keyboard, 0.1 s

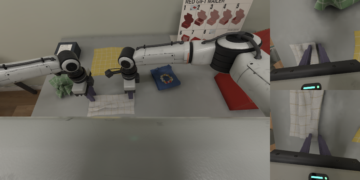R -24 552 267, 1 100 -8, -6 8 99, 27. L -235 552 252, 0 100 -8, -6 8 99, 27. Base. Head 0 62. Camera 566, 0 88 47, 100 0 0

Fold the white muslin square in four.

R> x4 L> x3
